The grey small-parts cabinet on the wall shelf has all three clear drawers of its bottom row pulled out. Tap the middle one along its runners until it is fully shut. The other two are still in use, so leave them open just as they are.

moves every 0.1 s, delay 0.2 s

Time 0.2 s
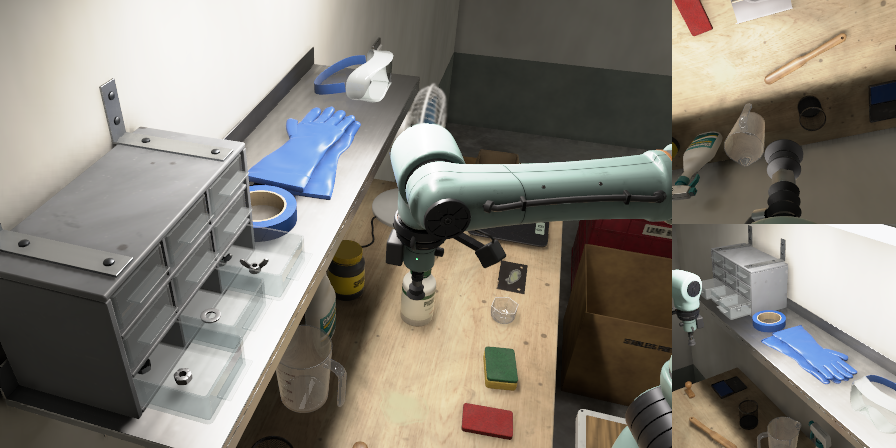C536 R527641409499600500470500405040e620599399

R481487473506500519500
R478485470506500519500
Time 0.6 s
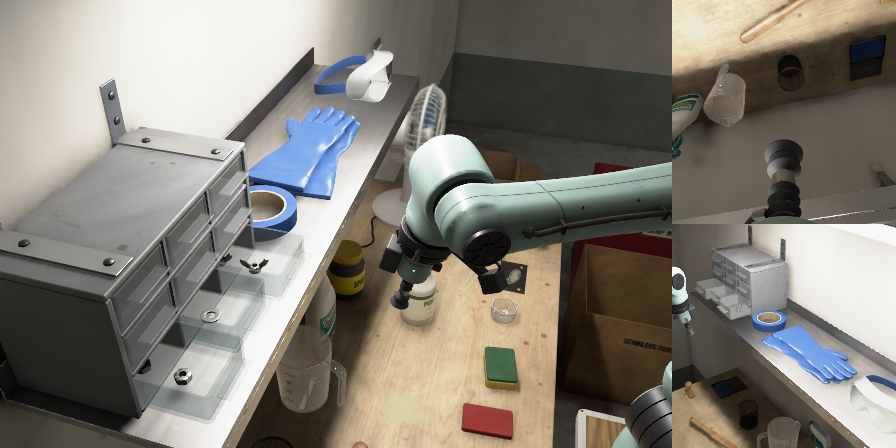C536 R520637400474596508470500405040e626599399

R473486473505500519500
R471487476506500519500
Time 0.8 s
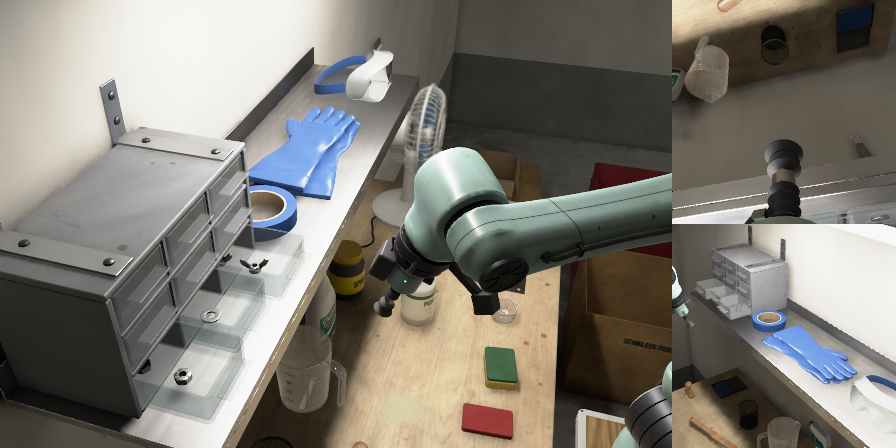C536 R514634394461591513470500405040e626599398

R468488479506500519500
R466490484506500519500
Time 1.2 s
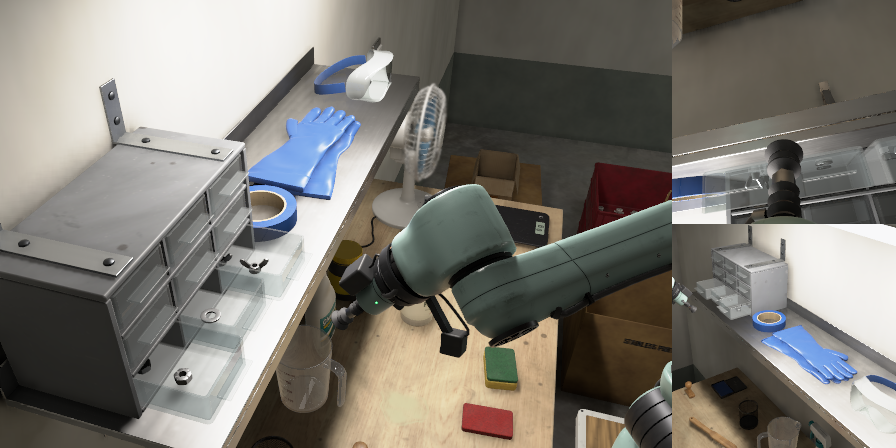C536 R500628384438575520470500405040e624599396

R473496502506500519500
R475499505504500514500
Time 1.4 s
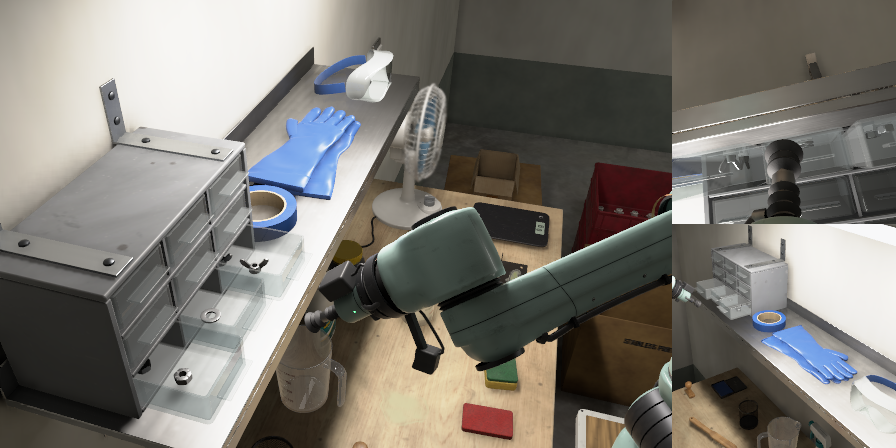C536 R494627382430568522470500405040e620599396

R476500507
R477499509
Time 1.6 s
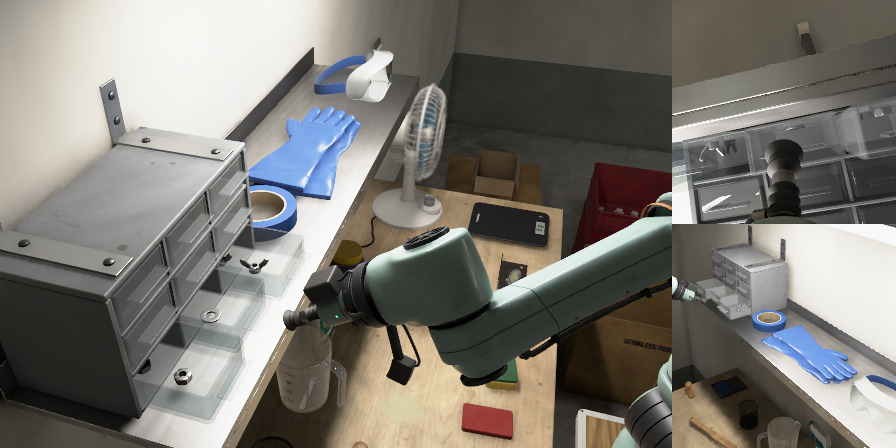C536 R488627382421556525470500405040e619599396

R476499509
R476499508
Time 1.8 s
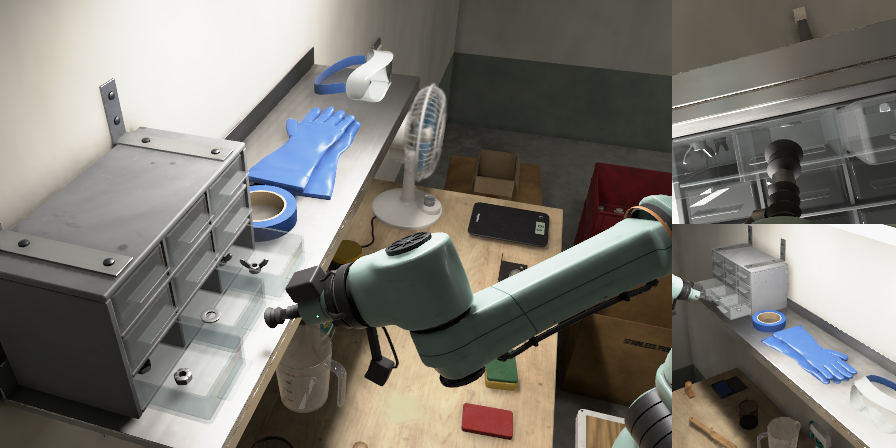C536 R481627384418552525470500404040e615600395

R476499508
R479499508500500501500
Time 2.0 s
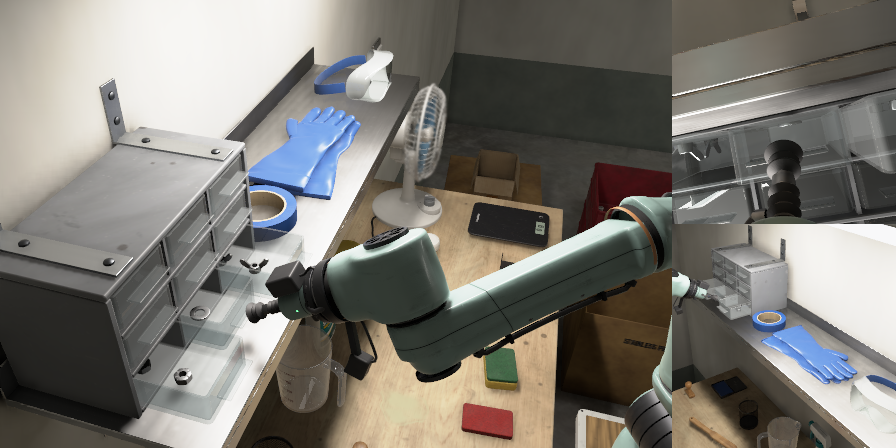C536 R475627386418552525470500404040e610601395

R483499506
R488498504
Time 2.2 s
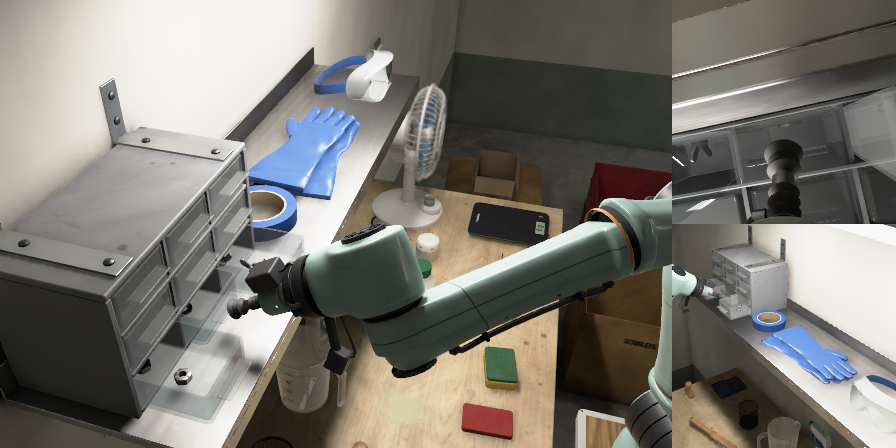C536 R470627387418552525470500405040e605602394

R491498503
R495499501
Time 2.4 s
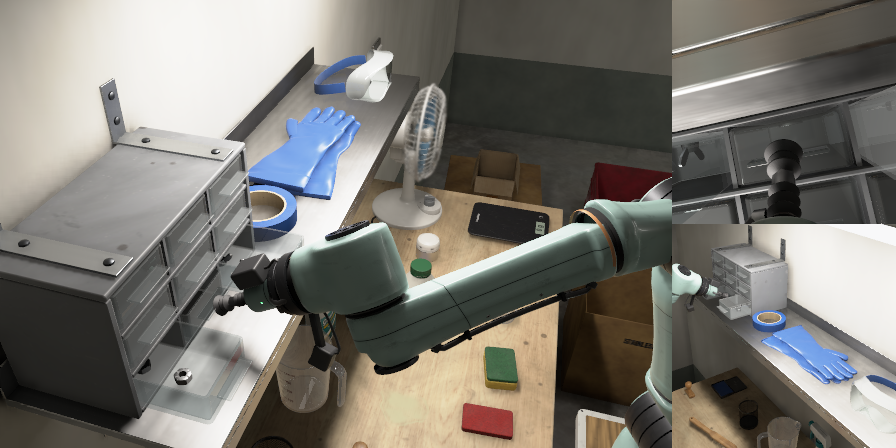C536 R467627388418552525470500405040e601603394

hold
hold
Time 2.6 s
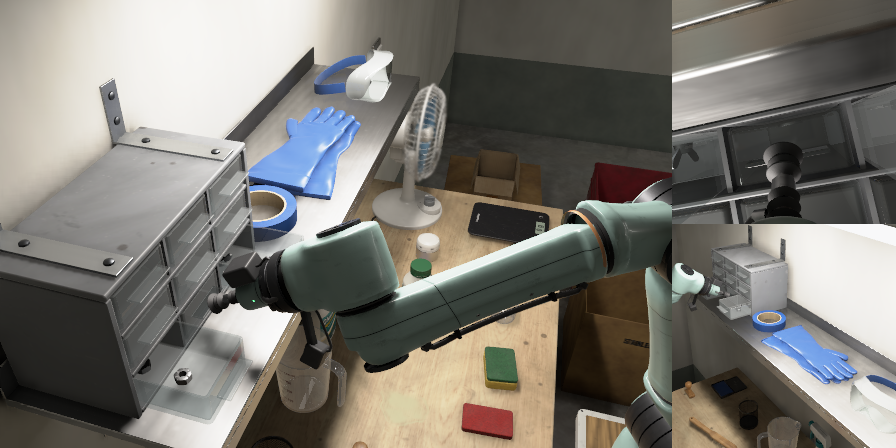C536 R464627389418552525470500405040e599604394

hold
R504499499
R510499497
R524499493
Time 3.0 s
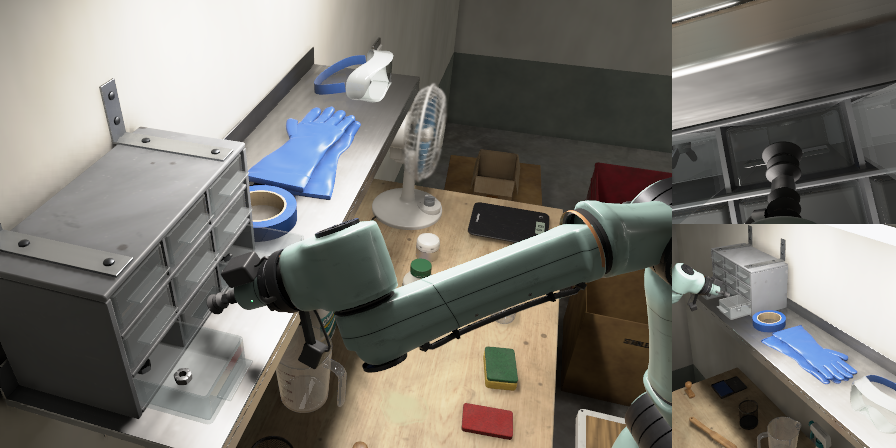C536 R464627389418551525470500404040e598604394

R537499489
R545498486
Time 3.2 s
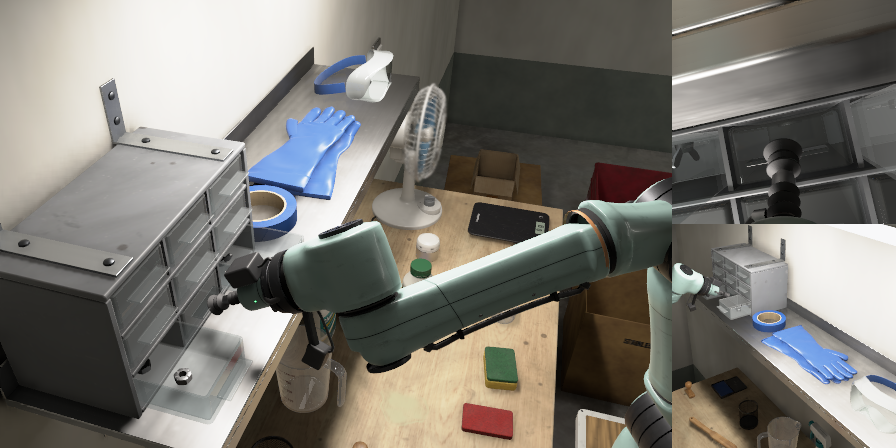C536 R465627389418551525470500404040e600603394

R546499486
R537499488
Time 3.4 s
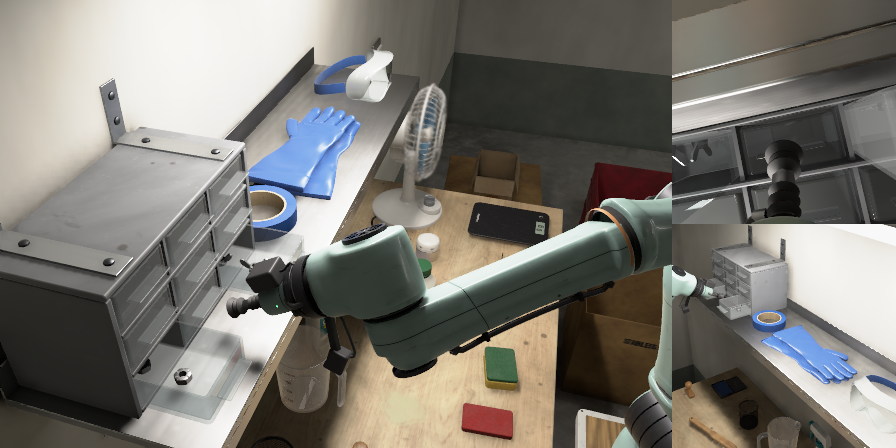C536 R471627387418551525470500404040e607601395

R526499492
R514499496
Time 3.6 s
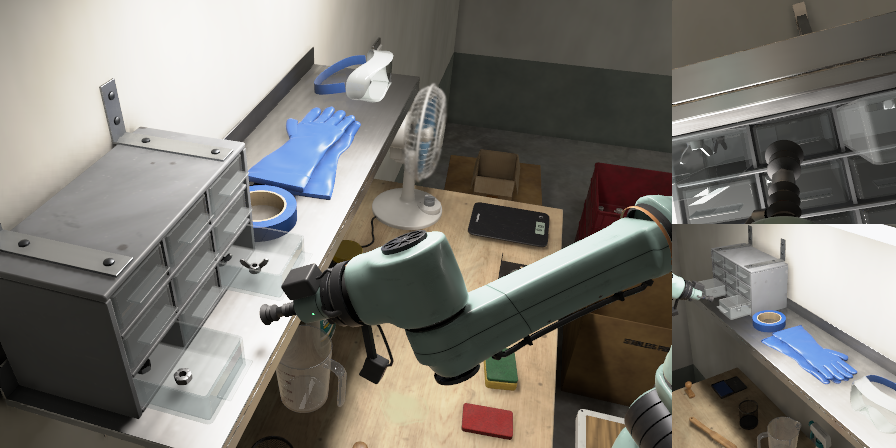C536 R481627384418551525470500404040e616600395

hold
hold
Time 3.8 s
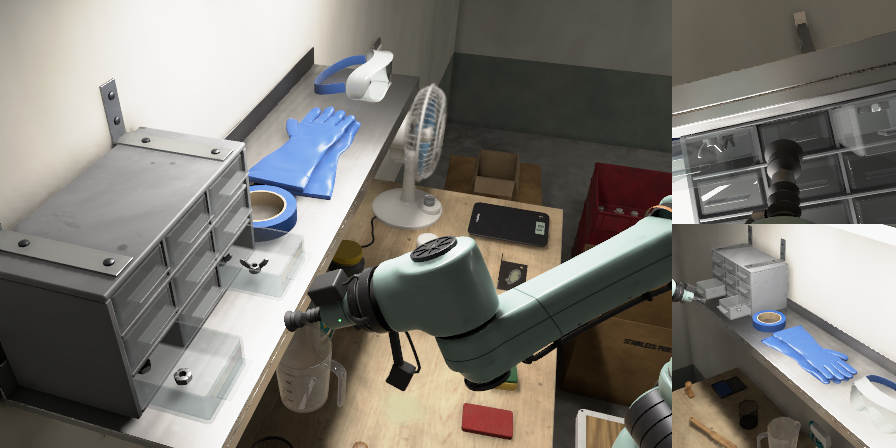C536 R489627381418551525470500404040e621599396

hold
hold
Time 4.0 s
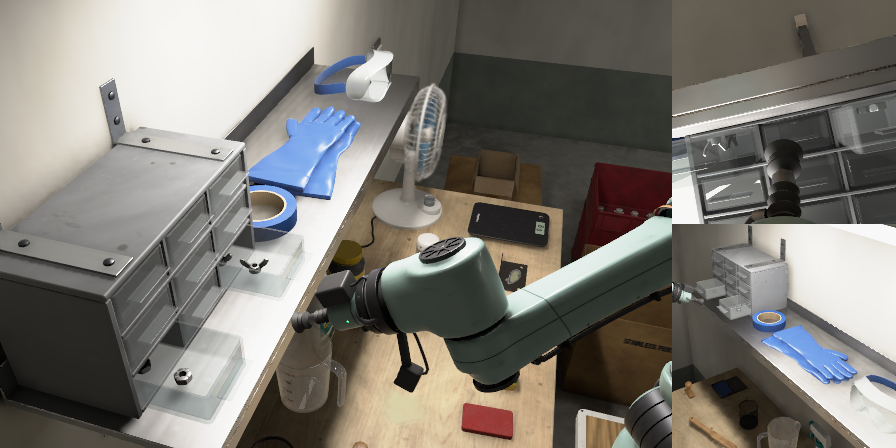C536 R490627381418551525470500405040e622599396

hold
R502498499
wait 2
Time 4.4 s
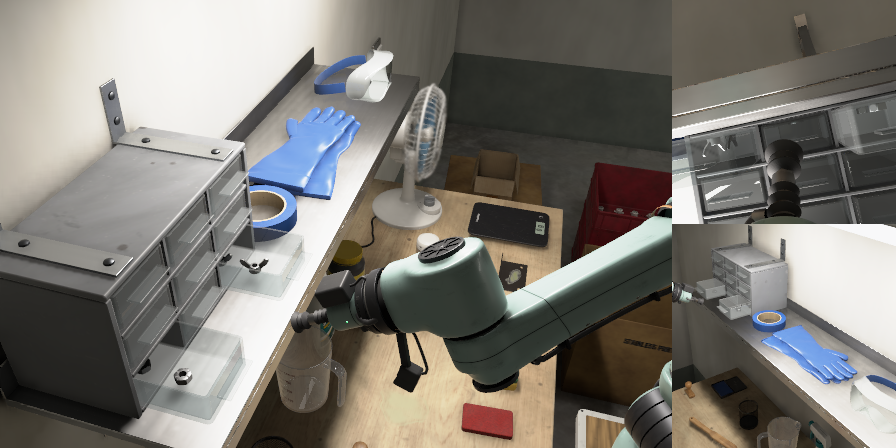C536 R490627381418551525470500405040e622599396

hold
hold
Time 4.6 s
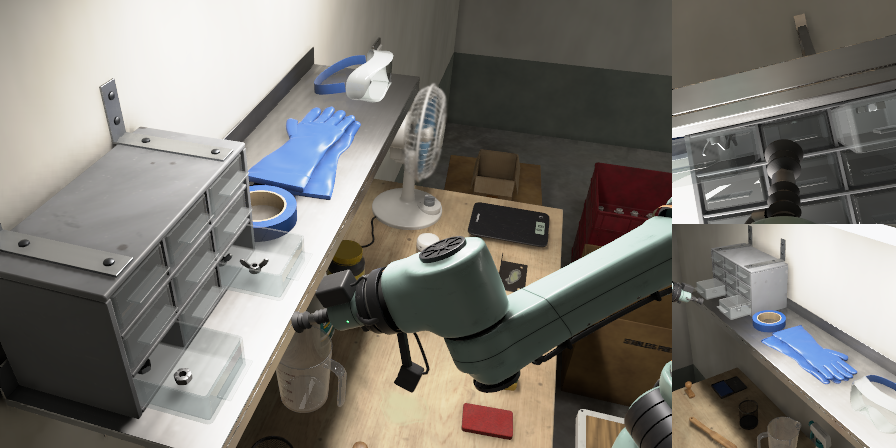C536 R490626381418551525470500404040e622599396

R502499500
hold
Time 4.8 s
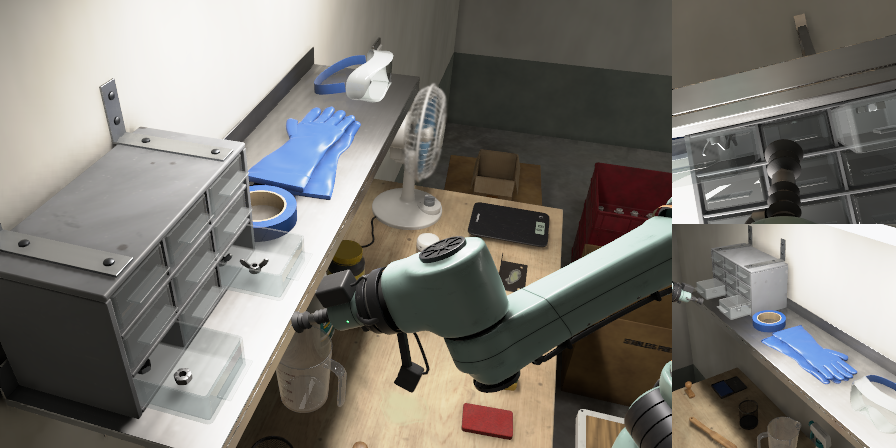C536 R490626381418551525470500404040e622599396

hold
hold
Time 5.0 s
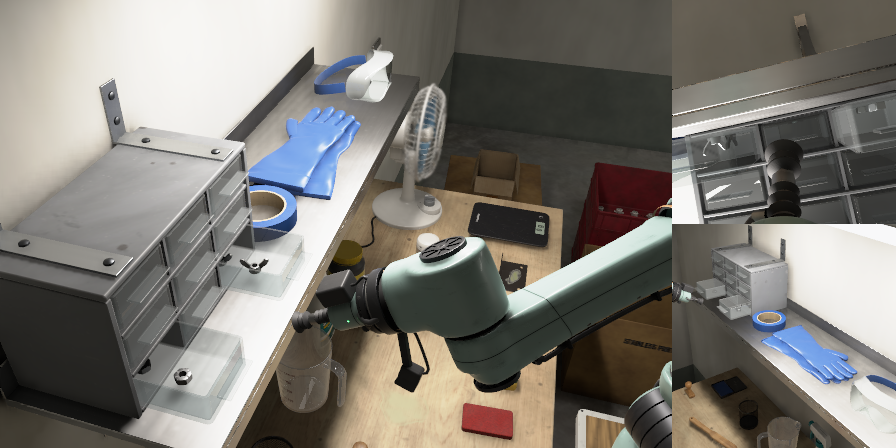C536 R490626381418551525470500404040e622599396

hold
hold
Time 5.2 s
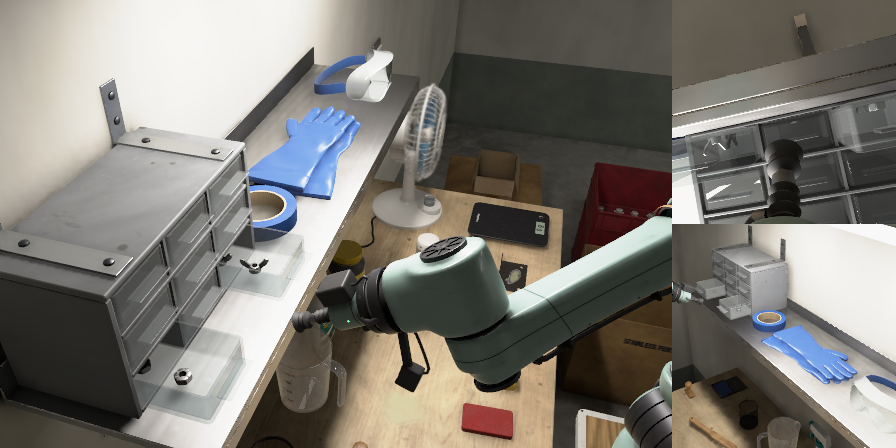C536 R490626381418551525470500404040e622599396

done
